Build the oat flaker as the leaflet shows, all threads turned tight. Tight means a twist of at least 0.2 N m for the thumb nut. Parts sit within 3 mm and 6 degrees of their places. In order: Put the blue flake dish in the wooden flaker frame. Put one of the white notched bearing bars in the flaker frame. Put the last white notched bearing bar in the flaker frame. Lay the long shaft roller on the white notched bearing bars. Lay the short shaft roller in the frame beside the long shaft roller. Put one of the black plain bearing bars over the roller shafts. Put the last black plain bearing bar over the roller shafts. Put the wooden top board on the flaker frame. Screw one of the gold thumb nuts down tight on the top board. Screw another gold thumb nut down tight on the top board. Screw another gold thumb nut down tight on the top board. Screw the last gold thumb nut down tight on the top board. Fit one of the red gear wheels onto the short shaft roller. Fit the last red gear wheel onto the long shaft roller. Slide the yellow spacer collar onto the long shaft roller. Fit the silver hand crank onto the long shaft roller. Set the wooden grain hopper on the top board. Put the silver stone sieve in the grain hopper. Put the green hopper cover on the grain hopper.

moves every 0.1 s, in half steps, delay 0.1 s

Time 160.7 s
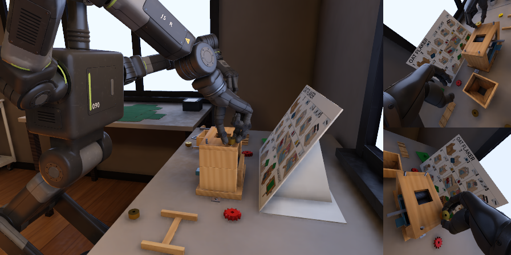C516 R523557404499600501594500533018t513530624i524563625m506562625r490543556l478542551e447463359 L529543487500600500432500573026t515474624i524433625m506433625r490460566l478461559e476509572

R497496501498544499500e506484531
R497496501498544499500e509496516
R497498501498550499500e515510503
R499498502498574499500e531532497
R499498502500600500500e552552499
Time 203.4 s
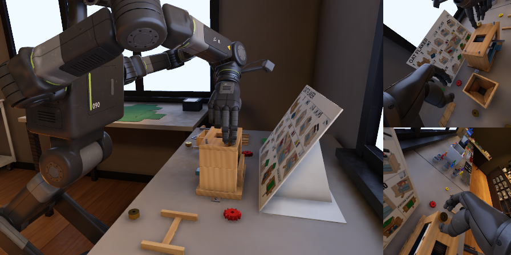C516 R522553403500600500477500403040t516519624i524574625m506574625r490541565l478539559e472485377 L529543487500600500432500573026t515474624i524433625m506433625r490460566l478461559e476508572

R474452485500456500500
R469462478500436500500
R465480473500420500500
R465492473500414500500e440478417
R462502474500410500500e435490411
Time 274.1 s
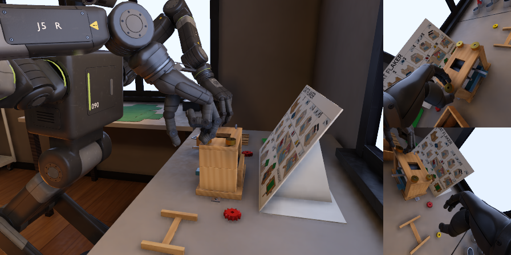C516 R497543366500600500596500529040t515519624i524574625m506574625r490540566l479539559e407499318 L518556445500600500421500562029t515475624i524432625m506431626r490459566l478461560e488465527

L499498502500412500500e529518454
L497498501500390500500e534522426
L498498499500382500500
L499498502502380501500
L499498502503382499500e526530406
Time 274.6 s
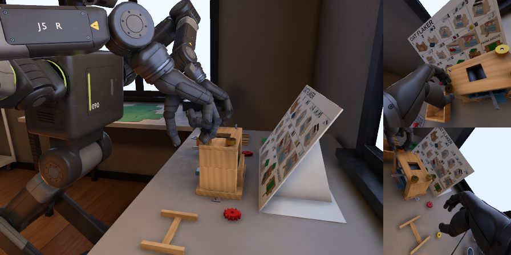C516 R497543366500600500596500529040t515519624i524574625m506574625r490540566l479539559e407499318 L518556445500600499403499475029t515475624i524432625m506431626r490459566l478461560e494468508

L497500501502382501500e535552422
L498502503502380501500
L499502504502382501500e506526431
L498500503500382500500e500520440
L497500501500390500500e499516453
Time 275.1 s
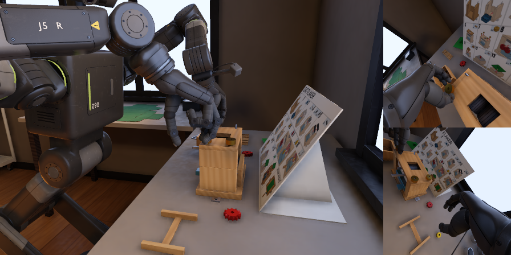C516 R497543366500600500596500529040t515519624i524574625m506574625r490540566l479539559e407499318 L518556445500600500474500403029t515475624i524432625m506431626r490459566l478461560e498477491

L496502502502412501500e474484446
L499500504500440500500e458462444
L501496503498470499500
L499496502
hold
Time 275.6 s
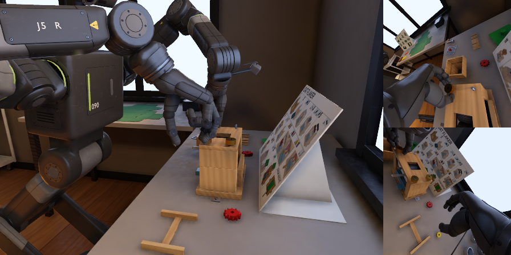C516 R497543366500600500596500529040t515519624i524574625m506574625r490540566l479539559e407499318 L518557445500600500521500402029t515475624i524432625m506431626r490459566l478461560e493473482

L501498503500502500500
Lt500498500i500502500m500503499
L499498502500506500500t500496500i500504500m500506499
L498498503500514500500i500504500m500505500
L498498503501534498500t500496500i500505500m500504500e504500512
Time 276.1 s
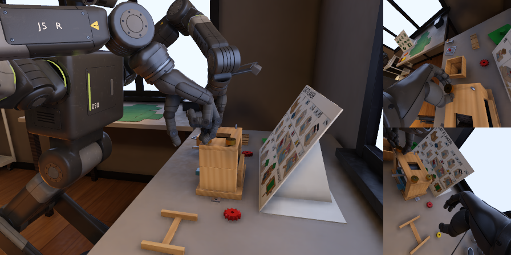C516 R497543366500600500596500529040t515519624i524574625m506574625r490540566l479539559e407499318 L518557445500600500517500401022t515473624i524435625m506436625r490459566l478461560e493473482

L498498503500556500500t500501500i500505500m500499500
L499498504500580500500t501500500i500501500m500501500e508494535
L501498503500604500500t501494499i499502499m500503499r500500499l501500499e514498554
L497500501500616500500t501486497i499503499m500506498r500500497l501500497e526512574
L496500502499616502500t501482495i499507498m500508497e527518587
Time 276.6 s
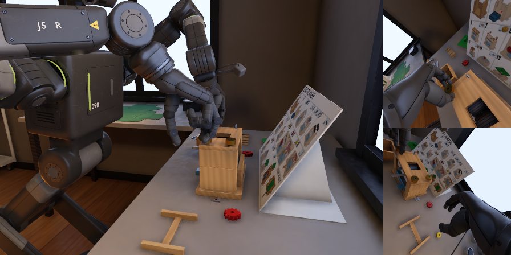C516 R497543366500600500596500529040t515519624i524574625m506574625r490540566l479539559e407499318 L518557445500600501444500417019t517472624i523438625m506437625r490459565l479461559e496473493

L498498503497616501500t499484495r500500497l501500497
L499498504498616499500t499484495i499509497m500509497r500500497l501499497
L499498504500618500500t498484495e498506605
L499500504500616500500i499508498r500500497l500500498
L497500505500616500500i499507498r500500497l500500498e491526618
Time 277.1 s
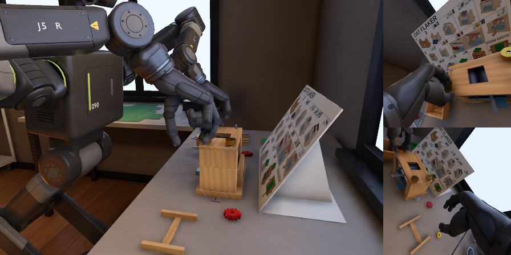C516 R497543366500600500596500529040t515519624i524574625m506574625r490540566l479539559e407499318 L518557445500600501400500506017t517471624i524439625m506438625r490460560l479460555e498476519

L498500506499612502500
L498500506499600502500
L498500506499586502500r499499498l500499498e488528567
L499500504499578502500
L499500504499572502500
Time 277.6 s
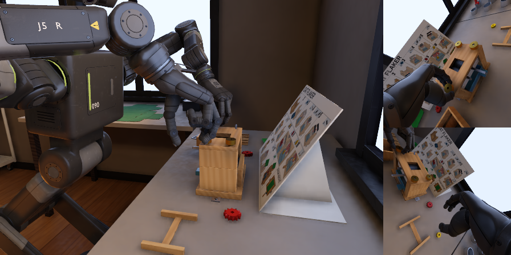C516 R497543366500600500596500529040t515519624i524574625m506574625r490540566l479539559e407499318 L518556445500600501440499580017t517470624i524438625m507437625r490459557l479459552e495483539

R498498503 L501500506497570501500e506548531
L502500504499570502500m499510496r500498499l500499499e518576527
L502500504499572502500e526598518
L502500504501580503500e531604497
L502500504501586503500e533602477
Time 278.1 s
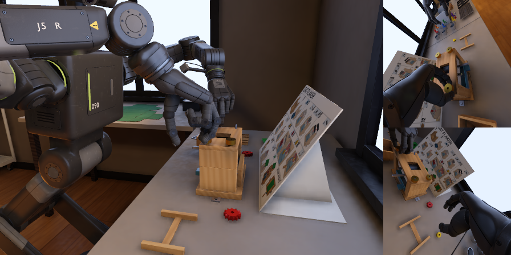C516 R497543366500600500596500529040t515519624i524574625m506574625r490540566l479539559e407499318 L518557445501600500501500600017t517470624i524438625m506437625r490457556l478458551e500502544

L502500504501598503500
L502500504501608503500
L502500504501616503500
L503500502501616503500
L502500501501620503500e526498389
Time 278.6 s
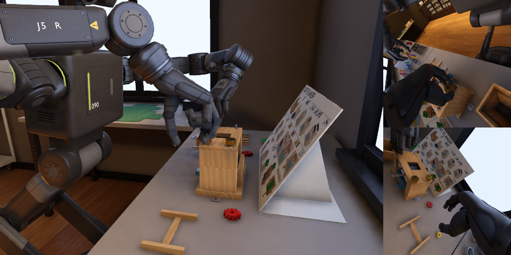C516 R497543366500600500596500529040t515519624i524574625m506574625r490540566l479539559e407499318 L518557446501600500582499557017t517470624i524438625m506437625r490457556l478458551e509515526

L502500501502618501500
L502498501502618501500e509470392
L500500500502618501500t498485496i498509497e499444400
L500498500502618501500e487420413
L499498502503616499500e484430425
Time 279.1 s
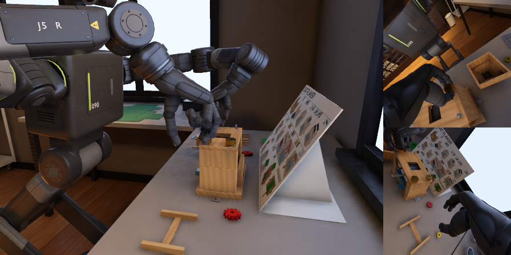C516 R497543366500600500596500529040t515519624i524574625m506574625r490540566l479539559e407499318 L518557445500600499590499456017t517470624i524438625m506437625r490457556l478458551e510505501

L499498502503600499500e484450445
L499498502502582501500e486462464
L499498502502552501500
hold
L499498502500504500500t498488496i499506498m500508496
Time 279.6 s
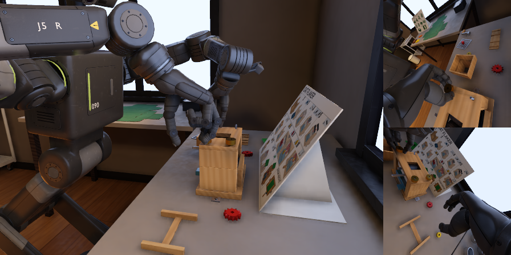C516 R497543366500600500596500529040t515519624i524574625m506574625r490540566l479539559e407499318 L518557445500600500549500413017t516471624i523439625m506437625r490457556l478458551e508497494

Lt498490497i499505498m500507497
hold
L497498501500498500500t499493498i500503499m500505498
L497496501500492500500t500498500i500501500m500501500
L499494502500478500500t500501500i500499500m500499500
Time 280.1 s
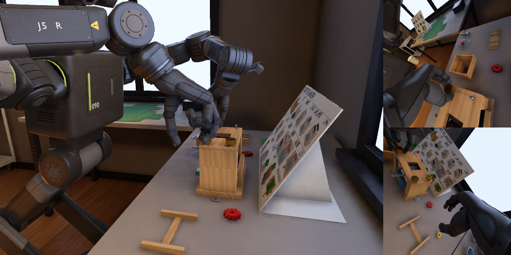C516 R497543366500600500596500529040t515519624i524574625m506574625r490540566l479539559e407499318 L518557445500600500551500414019t515471624i524438625m506436625r490457556l478458551e508497494

L499494502500456500500t500501500i500499500m500499500e500500510
L499496502498432499500t500502500i500498500m500499500
L499498502498406499500t500503500i500498500m500498500e505506538
L498500503500390500500i499497500m500498499
L499498504500384500500i499498500e504502571
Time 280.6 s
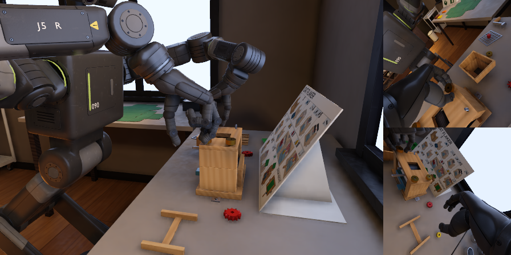C516 R497543366500600500596500529040t515519624i524574625m506574625r490540566l479539559e407499318 L518556445500600500593500463026t515475624i524434625m506433626r490457556l478458551e509498501

L499500504500380500500
L499498504500382500500i500498500m500499500r500502504l500501504
L498496503498384499500
L498496503498384499500r500501504
L498498503498380499500r500500504l500500503e465478603
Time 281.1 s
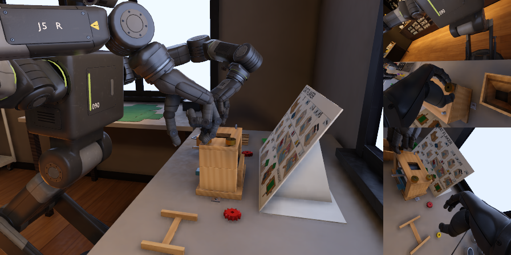C516 R497543366500600500596500529040t515519624i524574625m506574625r490540566l479539559e407499318 L518556445500600501577499563028t515475624i523431625m506432625r490459560l478459554e506498526

L498498503498382499500l500500502e458458585
L496498502498386499500r500499503
L496498502498396499500i501500500r500500502l500500502e452422535
L496498502498410499500r500500502
L497496501498424499500e449388465
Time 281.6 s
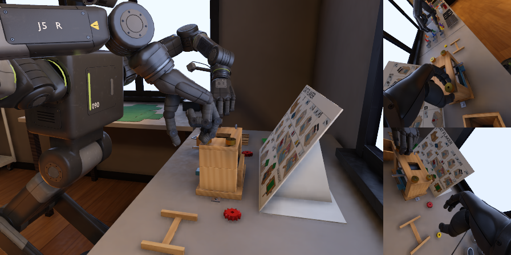C516 R497543366500600500596500529040t515519624i524574625m506574625r490540566l479539559e407499318 L518556446500600500492500600028t515475624i524431625m506432625r490459564l478459557e494481538

L496496499500444500500r500501501l501500501
L497496501500458500500r500501501e458416444
L498498503500462500500l501501501e469446457
L499498504500462500500r500500501e481468472
L501500503500462500500e489482480
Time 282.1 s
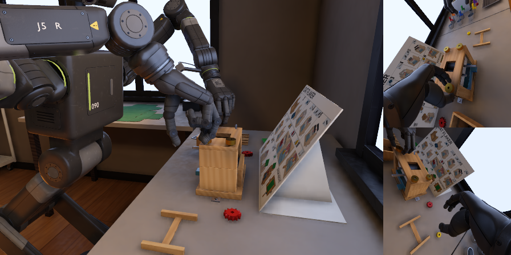C516 R497543366500600500596500529040t515519624i524574625m506574625r490540566l479539559e407499318 L518556446500600500453500588028t515475624i524431625m506432625r490460566l479460559e485463527

L499498502500460500500l500501501e496492488
L497498501500448500500e512512501
L500496500500434500500e529532508
L502498501498426499500e528526488
L502498501499412497500e529520462
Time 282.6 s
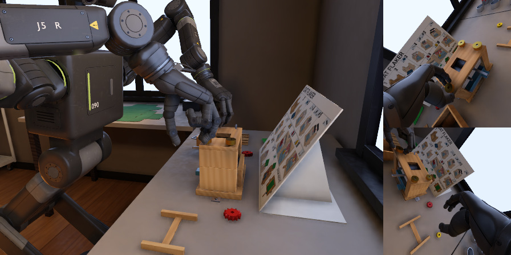C516 R497543366500600500596500529040t515519624i524574625m506574625r490540566l479539559e407499318 L518556446499600500417499555028t515475624i524431625m506432625r490459566l478461560e489466526

L499498502501398498500e534522436
L497498501500386500500
L499498502500382500500
L498500499500382500500e515512398
L497498501500380500500e531546417
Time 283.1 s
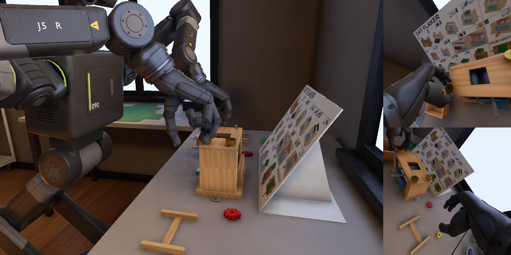C516 R497543366500600500596500529040t515519624i524574625m506574625r490540566l479539559e407499318 L518556445500600499408500461029t515475624i524431625m506432625r490459566l478461560e495469505

L498500503502382501500
L499500504502382501500
L499500502500382500500e501520435
L496502502500382500500e497514444
L496502502502396501500e473484437
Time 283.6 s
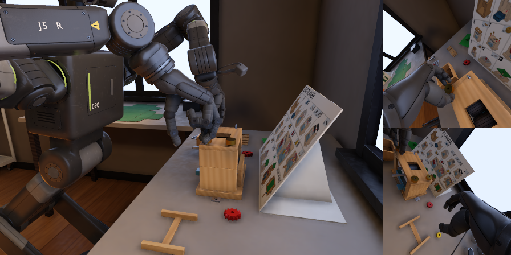C516 R497543366500600500596500529040t515519624i524574625m506574625r490540566l479539559e407499318 L518557445500600500489500401029t515475624i524431625m506432625r490459566l478461560e498477489

L498500503502420501500e450460429
L502496501498450499500e454464444
L501496503498478499500
hold
L499498504
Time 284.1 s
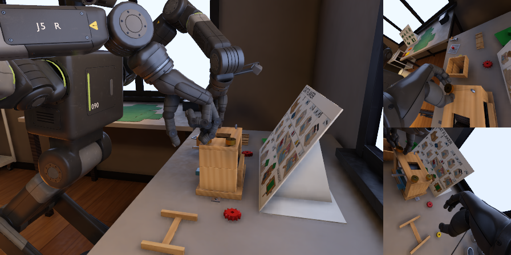C516 R497543366500600500596500529040t515519624i524574625m506574625r490540566l479539559e407499318 L518557445500600501529500404029t515475624i524431625m506432625r490459566l478461560e491471478

hold
L497498501498502499500t500496500i500504500m500503500
L497498501498508499500t500495500i500505500m500504500
L496498502498518499500t500495500i500505500m500504500e506502512
L496498502499538502500t499500500i500505500m500504500e518510527
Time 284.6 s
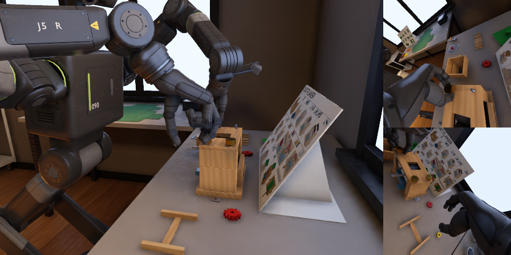C516 R497543366500600500596500529040t515519624i524574625m506574625r490540566l479539559e407499318 L518557445501600500522500403022t515472625i524435626m506435625r490459566l478461560e491471480

L498498503499562502500t500501500i499500500m500505500e518506534
L501498503500590500500t500497499i499502499m501500500e516502543
L499498502499612497500t501489498i499504499m500501499r500500498l501500499e519502560
L499500502498620499500t501484496i499507498m500503498r500500497l501500497e529516578
L499498502498622499500t501482495i499508498m499507497
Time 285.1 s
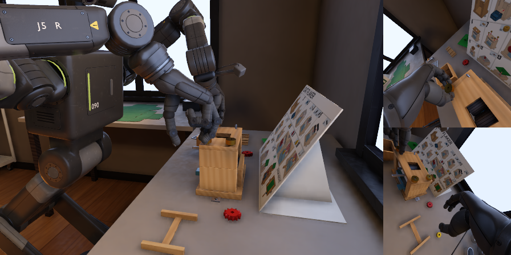C516 R497543366500600500596500529040t515519624i524574625m506574625r490540566l479539559e407499318 L518557445500600499444499417019t516470624i524436625m506436625r490460565l479461559e497473494

L501498503498620499500i499509497m500508497r500500497l501500497
L501498503499620497500t500483495m500508497r500500497l501499497
L499498502501618498500e500508605
L499498502500620500500r500500497l500500498
L499498502500618500500l500500498e491526618
